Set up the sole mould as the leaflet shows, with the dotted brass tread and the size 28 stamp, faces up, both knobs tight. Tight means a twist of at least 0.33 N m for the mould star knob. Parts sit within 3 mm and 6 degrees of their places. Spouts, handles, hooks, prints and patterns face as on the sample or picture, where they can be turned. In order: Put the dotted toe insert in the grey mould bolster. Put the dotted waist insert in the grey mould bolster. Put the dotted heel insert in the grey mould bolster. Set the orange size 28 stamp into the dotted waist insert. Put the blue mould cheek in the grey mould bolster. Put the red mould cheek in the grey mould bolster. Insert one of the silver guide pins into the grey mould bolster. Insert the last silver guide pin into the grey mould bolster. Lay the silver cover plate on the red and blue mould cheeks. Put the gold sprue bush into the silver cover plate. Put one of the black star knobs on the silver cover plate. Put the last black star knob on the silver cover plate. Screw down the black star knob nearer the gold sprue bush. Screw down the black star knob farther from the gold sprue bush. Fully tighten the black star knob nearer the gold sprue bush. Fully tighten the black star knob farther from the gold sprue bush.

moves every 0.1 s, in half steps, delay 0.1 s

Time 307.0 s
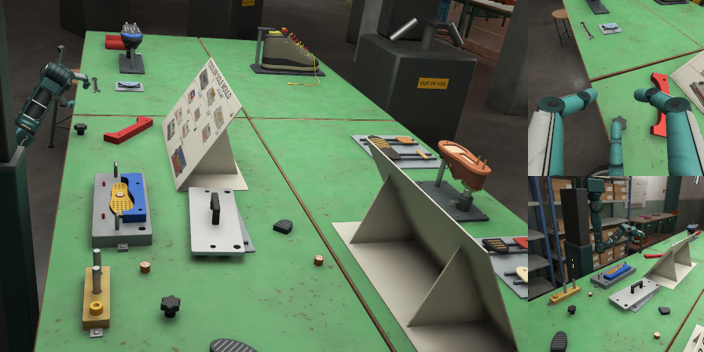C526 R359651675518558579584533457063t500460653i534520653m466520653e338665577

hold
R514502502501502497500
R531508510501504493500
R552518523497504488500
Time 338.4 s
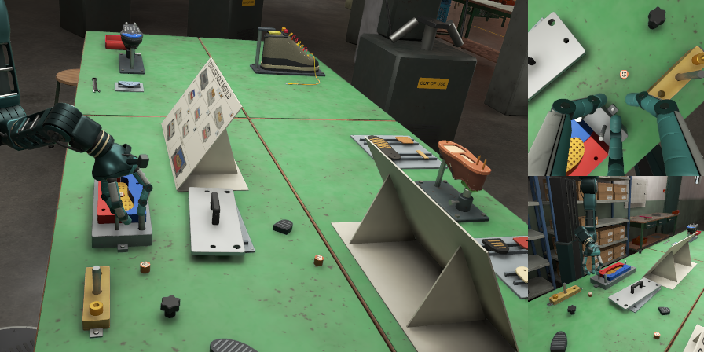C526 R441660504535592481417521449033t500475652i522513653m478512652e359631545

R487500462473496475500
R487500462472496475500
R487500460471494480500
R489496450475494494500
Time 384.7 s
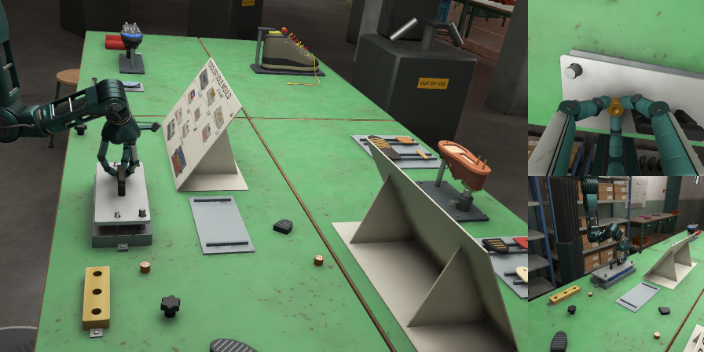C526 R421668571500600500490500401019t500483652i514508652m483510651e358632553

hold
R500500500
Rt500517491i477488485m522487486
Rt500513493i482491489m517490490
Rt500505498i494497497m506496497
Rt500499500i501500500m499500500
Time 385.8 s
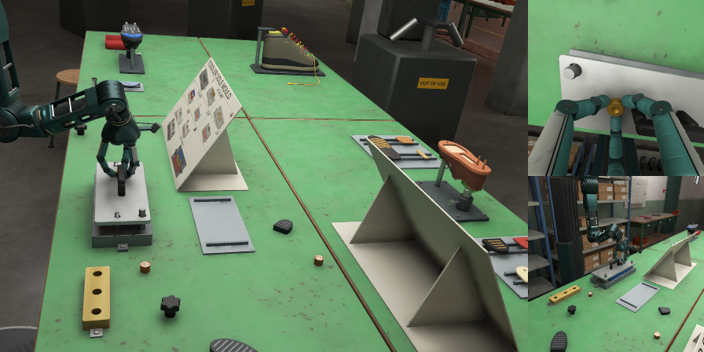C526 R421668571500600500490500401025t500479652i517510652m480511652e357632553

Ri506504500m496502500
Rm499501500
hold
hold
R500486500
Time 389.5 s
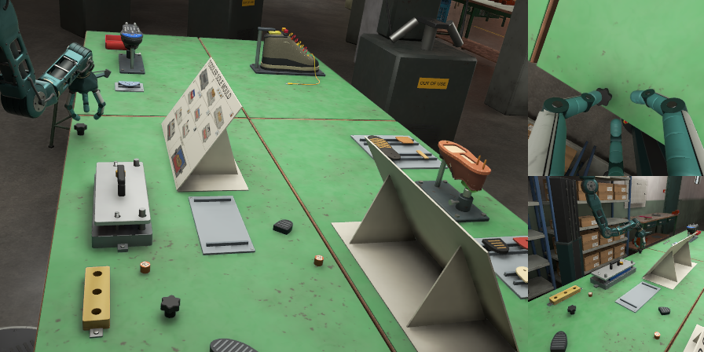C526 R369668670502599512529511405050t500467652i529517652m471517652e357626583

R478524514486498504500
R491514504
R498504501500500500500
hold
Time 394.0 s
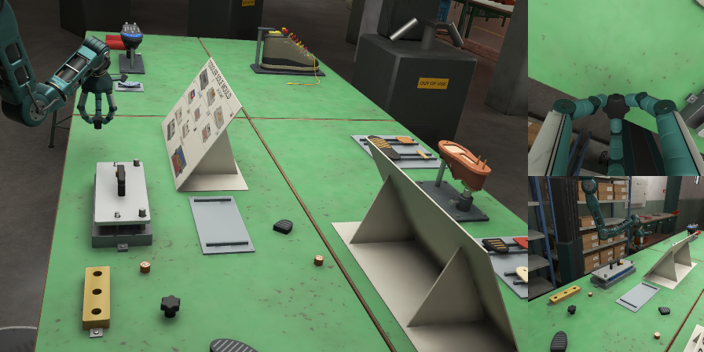C526 R389659640499600501520501402030t500477652i520512652m479512651e361629573

R554472421497512499500
R547480433498510501500
R535486447498508501500
R526492464t500517492i478487487m521487488
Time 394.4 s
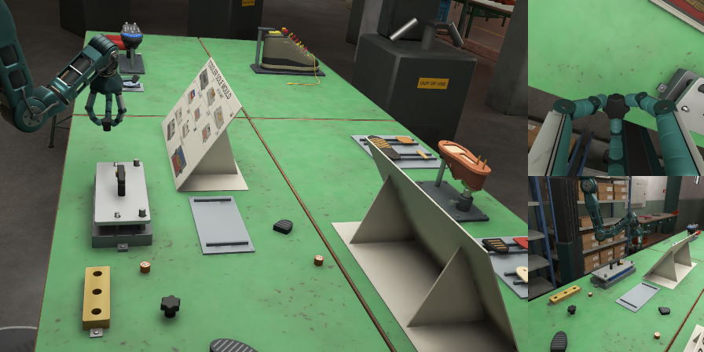C526 R399654625499600501513501401030t500477652i520512652m479512651e362630567

R516494477499502498500t500513495i482490491m517490492
R507498490499502498500
R501500497t500513494
Rt500514494
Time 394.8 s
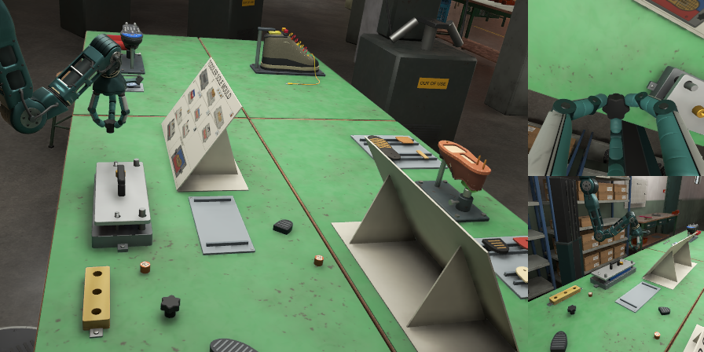C526 R402653620500600500511500401031t500477652i520512652m478512652e363630565

hold
hold
B500500494
B500500483
B500500470
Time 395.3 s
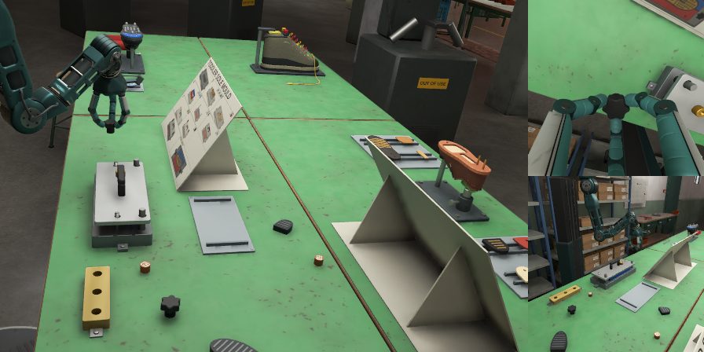C526 R403653620500600500510500400031t500477652i520512652m478512652e363630565

R502500499 B500500458
B500500448
B500500439
R501498497 B500500432
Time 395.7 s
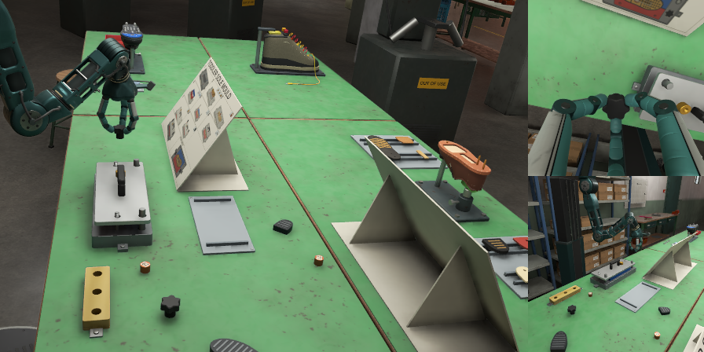C526 R413653610500600500496500400031t500477652i520512652m478512652e366630561

B500500427
B500500423
R500500500 B500500421
B500500422
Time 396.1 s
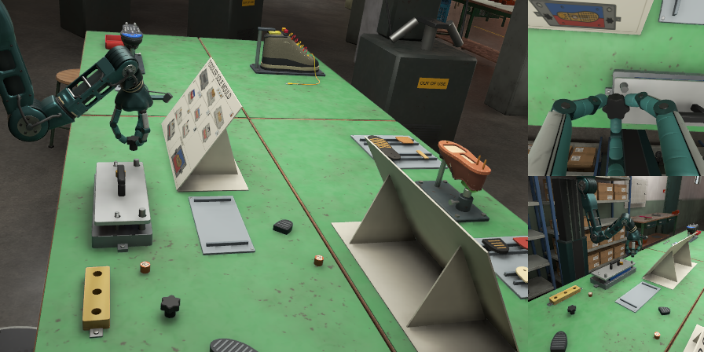C526 R427653591500600500474500403031t500477652i520512652m478512652e370630554

B500500424
R500500500 B500500429
B500500436
B500500444
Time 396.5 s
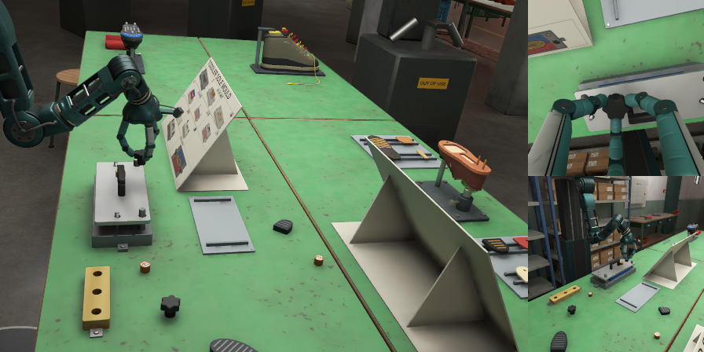C526 R436653569500600500454500411031t500477652i520512652m478512652e372630546

B500500453
B500500464
R499500503 B500500476
B500500489
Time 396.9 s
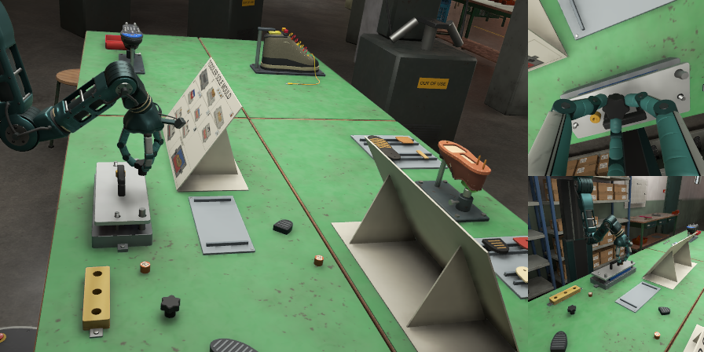C526 R439653556500600500442500418031t500477652i520512652m478512652e372630540

hold
hold
R499498492 B500500500
R495498480500502500500
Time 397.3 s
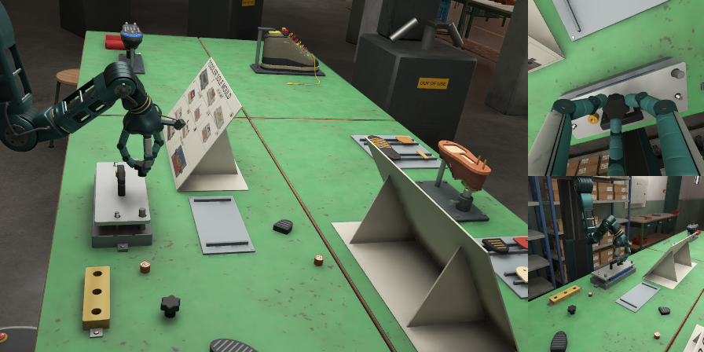C526 R438653555500600500442500419031t500477652i520512652m478512652e372630540

R494496463
R489496446500502500500
R484498426
R481504412
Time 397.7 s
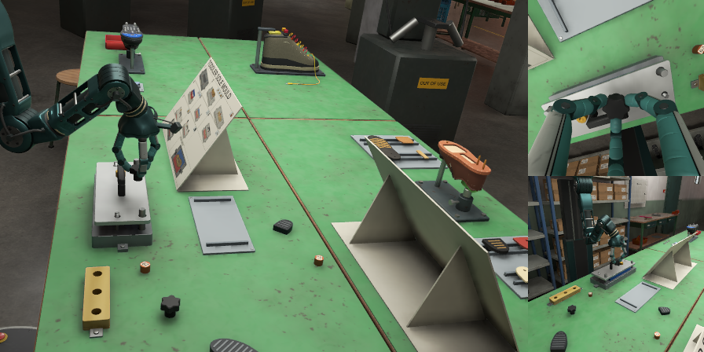C526 R437652546501600500441500420031t500477652i520512652m478512652e371630538

R478508407
R477510409
R479514424t500516493i480488489m519488490
R485516441498498501500t500518491i477487487m522486488
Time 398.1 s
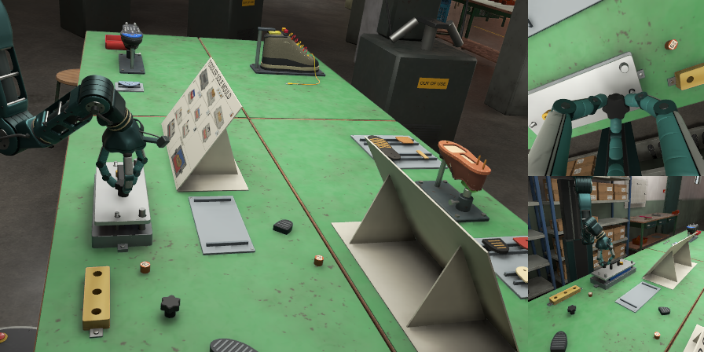C526 R432654526501600501441501420031t500477652i520512652m478512652e369631534

R492520467t500517492i479488488m520487489
R496518486t500514494i483490491m517489492
R499512498m517489491
Rm517489491
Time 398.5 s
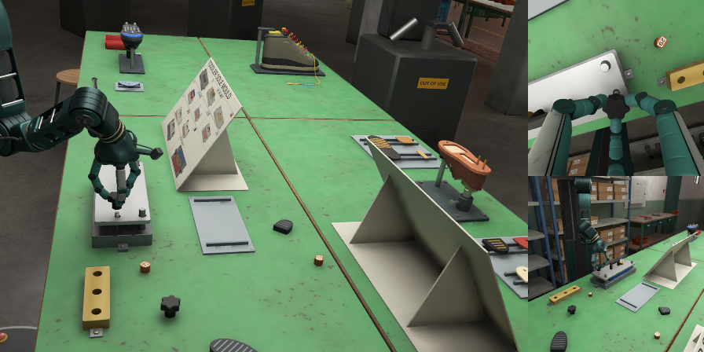C526 R431658520500600500441500419031t500477652i520512652m478512652e368631532

Rm517489491
hold
R500500500
R499504498
R499510498
R500514500
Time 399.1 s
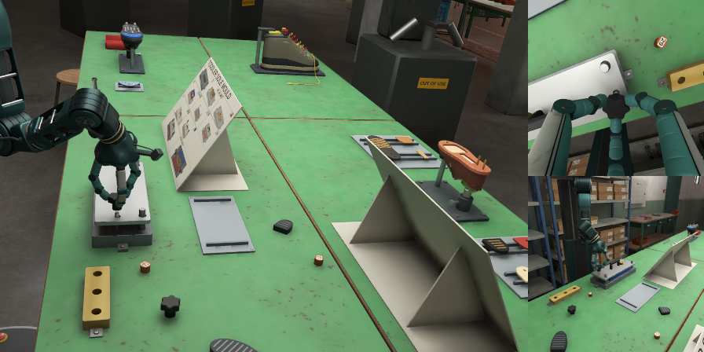C526 R431658520500600500441500419031t500477652i520512652m478512652e368631533

R500516500
R500514500
R500512500
hold
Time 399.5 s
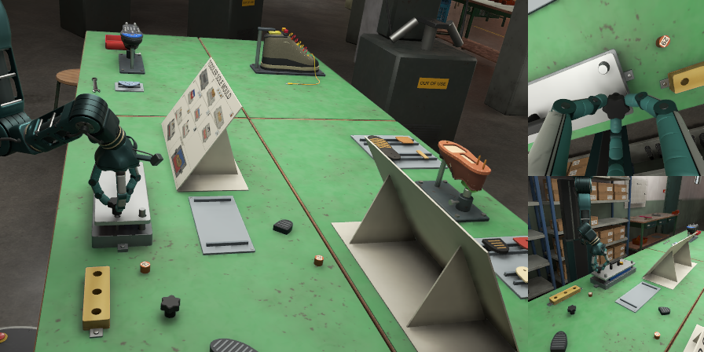C526 R431661520500600500441500419031t500477652i520512652m478512652e367631533

Ri481489490m518488491
Rt500517492i478487488m520487489
R500502500501500502500t500519491i476486486m523486487
Rt500520490i475485485m524485486
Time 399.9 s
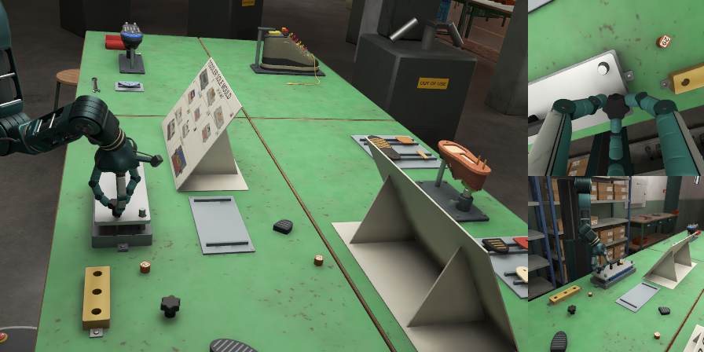C526 R431662520500600500441500419031t500477652i520512652m479512651e367631533

Rm524485486
R500502500500506500500m524485486
R500502500500538500500
R500502500500572500500
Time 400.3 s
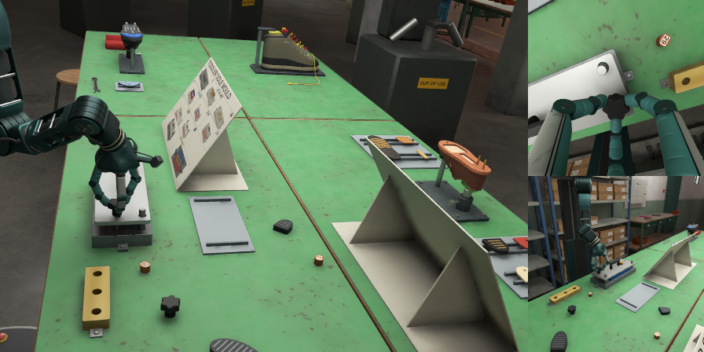C526 R431662520500600500437500422030t500477651i520512652m479512651e367631533

R498502501500588500500
R498502501500592500500t500515493i481489490m519488490
R499502503500592500500t500505498i493496497m507496497
R501502502500586500500t500499500i501500500m499500500
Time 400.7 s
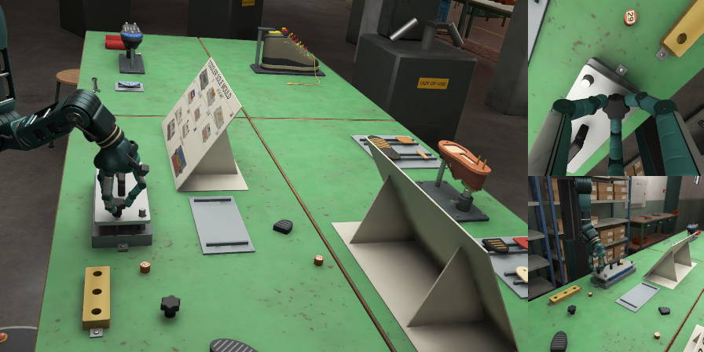C526 R431662520500600500403500474031t500477651i520512652m479512651e359632537

R501502502499554498500t500499500m499501500
Rt500498500i501501500m499501500
R501502502500504500500t500498500i501501500m498501500
Rt500494500i505503500m495503500
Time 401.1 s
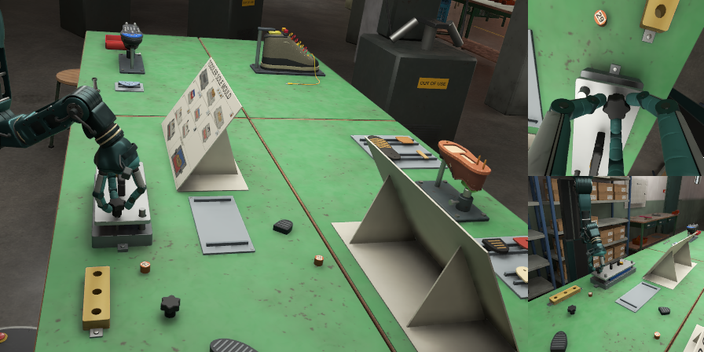C526 R431662520500600500400500506036t500475652i523513652m477513652e356632539

Rt500494500i507504499m495503500
Rt500494501i506503500
R500496500i503502500m498501501
R500486500
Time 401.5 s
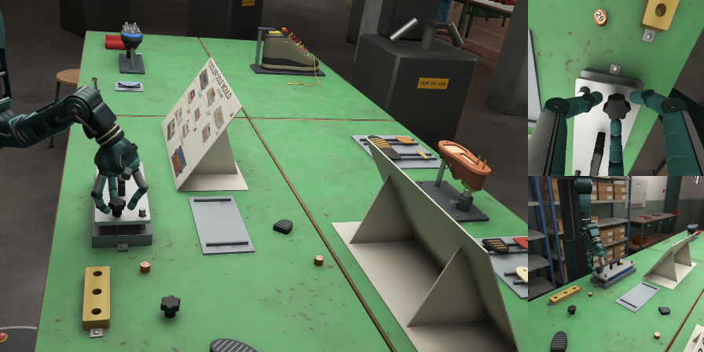C526 R431662520500600500400500506048t500468652i529517652m472516652e356632539

R501474497499500498500t500499500
R508468488496500491500
R515468476494502481500
R522474466490502472500
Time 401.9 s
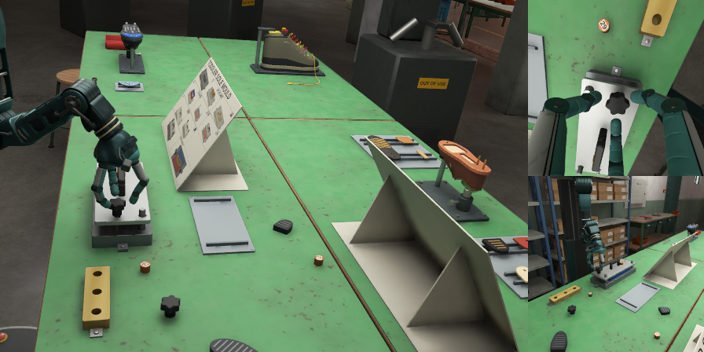C526 R432657518505600498400505506050t500467652i529517652m471517653e357632539

R526478460487500466500
R527482457486498464500
R527484457484500465500
R528486459483500466500
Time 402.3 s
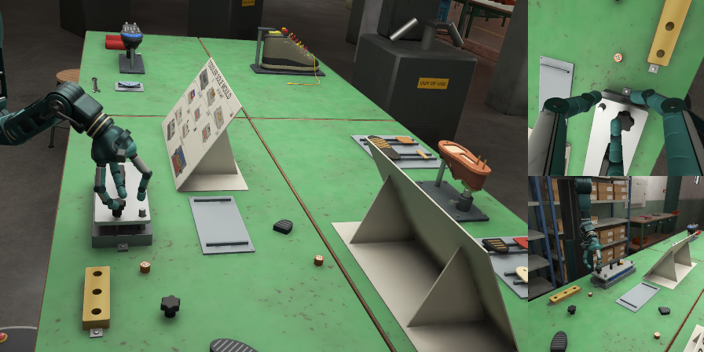C526 R438652509529595490405529505050t500467652i529517652m471517653e352632541

R529486461481500467500
R529486461481500467500
R529486461481500467500
R527484462481500467500
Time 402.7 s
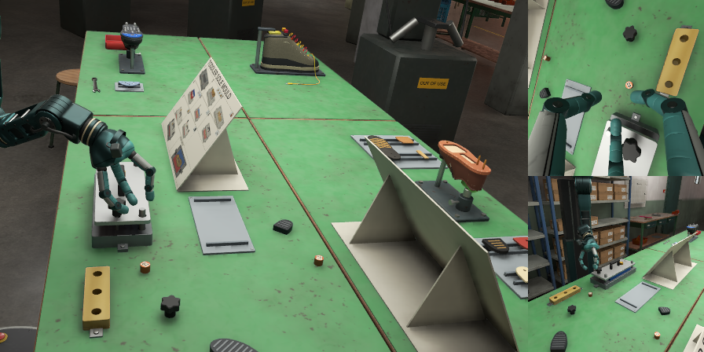C526 R446648499553581477416554498050t500467652i529517652m471517653e346632544

R527484462479500468500m499500500
R528484464479502468500
R529488461481504471500
R533504452488502488500
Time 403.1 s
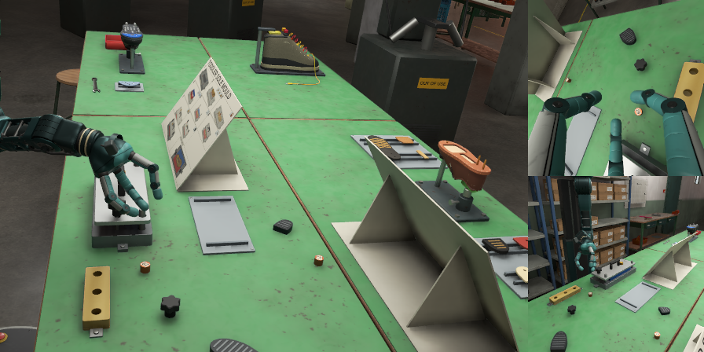C526 R452645492568565467429570491050t500467652i529517652m471517653e346631545

R542518446495500509500
R540526452504498524500
R532532459510498533500
R525534463514500536500
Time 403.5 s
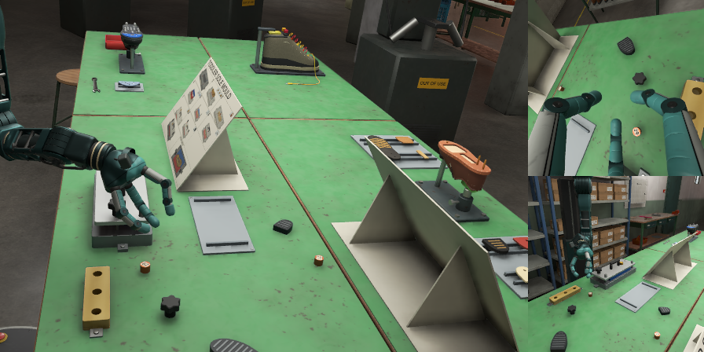C526 R459649482563570466424564490050t500467652i529517652m471517653e355632539

R521532464514500536500
R520532462516500535500
R522532462517500534500
R522532462517500534500
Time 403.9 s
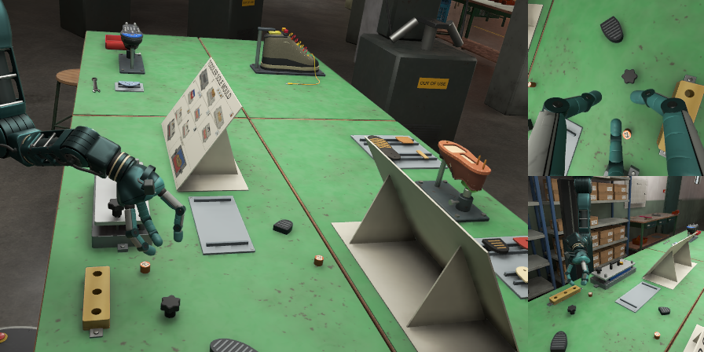C526 R464657474542587475410543496050t500467652i529517652m471517653e370630528

R521534460517500534500
R521534460519498533500
R522534462518498531500
R522536462518498531500
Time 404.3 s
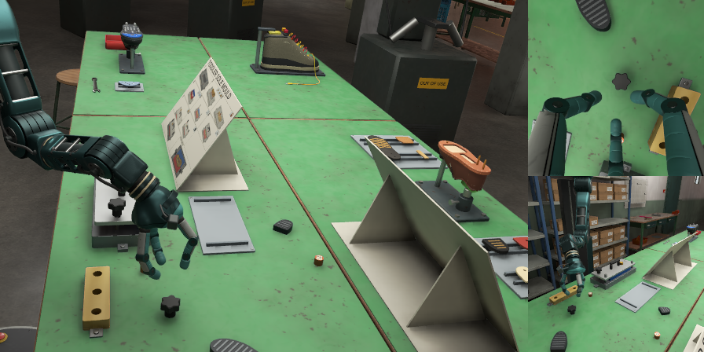C526 R468665466519597488402519499050t500467652i529517652m471517653e386622515

R521538464519500529500
R513534475513500520500
R505528487508500512500
R500518496
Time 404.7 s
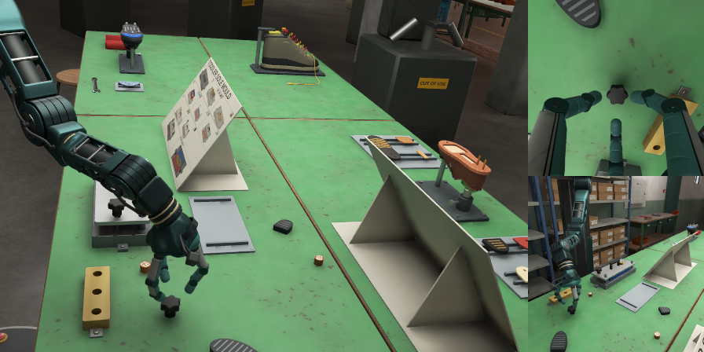C526 R471672460501600499400501500050t500467652i529517652m471517653e401608502

hold
hold
hold
R500508500
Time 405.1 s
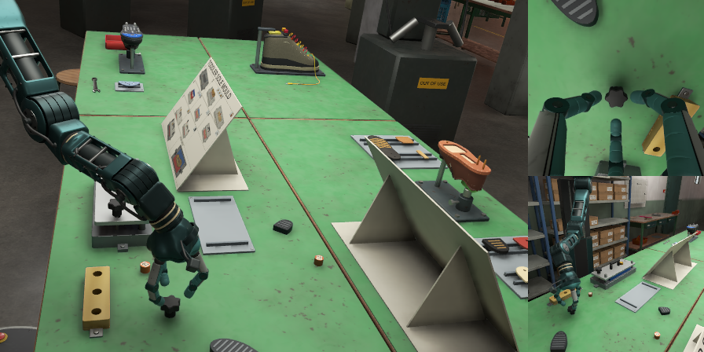C526 R471673459500600500400500500050t500467652i529517652m471517653e403605500

R499516498
R499524498
R500526500500498500500
R500524500
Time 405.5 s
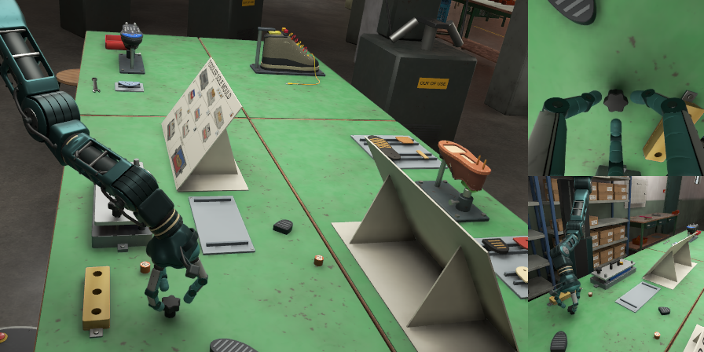C526 R471677459500600500400500500050t500467652i529517652m471517653e403605500

R500518500500500500500
R500510500
hold
hold
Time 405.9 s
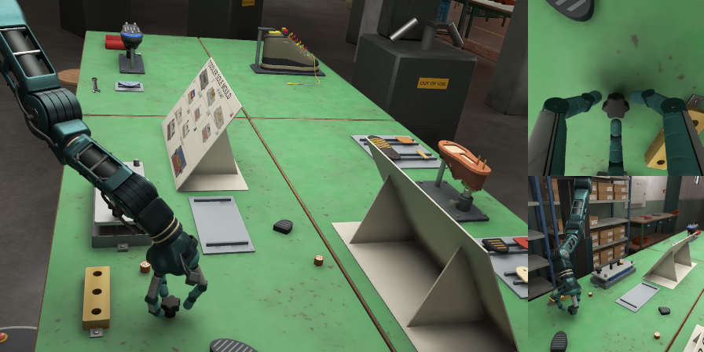C526 R471681459500600500400500499050t500467652i529517652m471517653e405603499

Rt500503500i498499500m503498500
Rt500505500i496498500m505497500
Rt500505500
Rt500505500i496498500m505497500
Rt500505500i496498500m505497500
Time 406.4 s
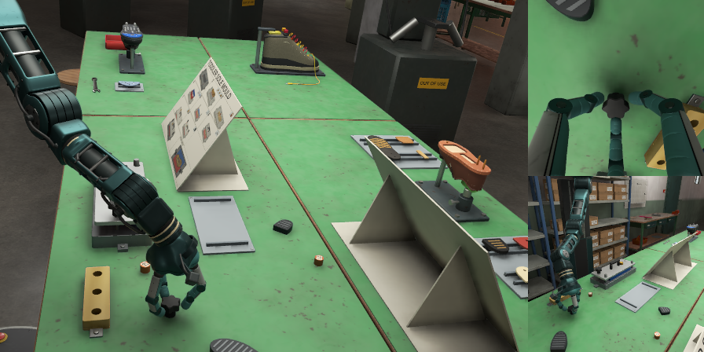C526 R471681459500600500400500499041t500471652i526515652m475514653e405603499

Rt500505500i496498500m505497500
Rt500505500i496498500m505497500
Rt500501500i499500500m501499499
Rt500508497i490494496m511494495
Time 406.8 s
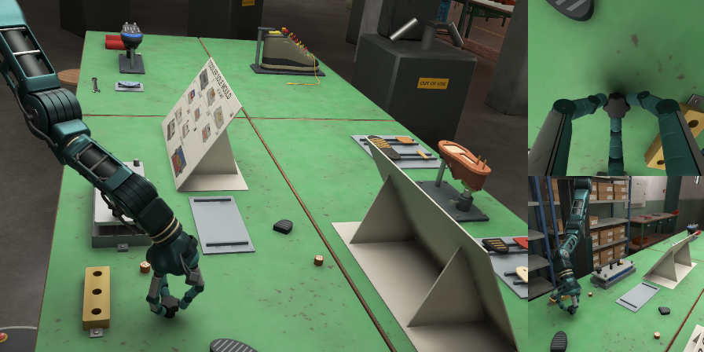C526 R471681459500600500400500499034t500475653i523513653m478512653e405603499

Rt500516492i480489489m521488488
Rt500522489i473485484m527484483
hold
Ri475486486m526485484
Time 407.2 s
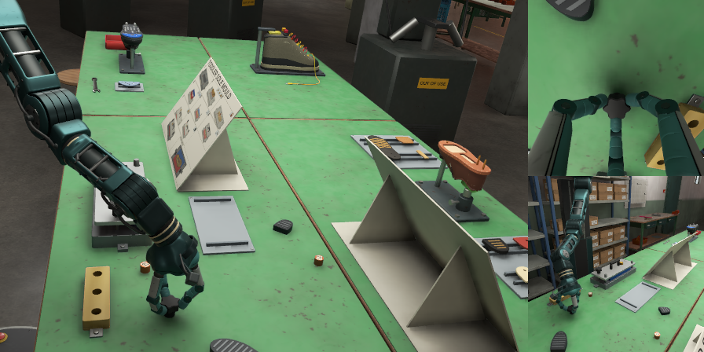C526 R471681459500600500400500499031t500477652i522512651m480512652e405603499

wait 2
R500494500
R500484500
R500470504500498500500
R498456510500494500500
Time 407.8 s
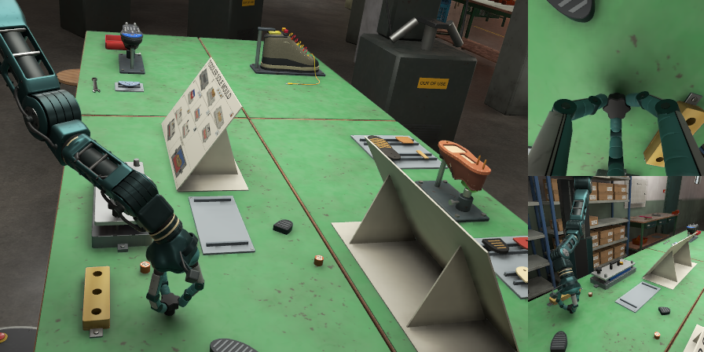C526 R471678459500600500400500499030t500477652i522512651m480512652e404604499

R490444522500488500500
R483436532500484500500
R477434541500478500500
R476436544500476500500
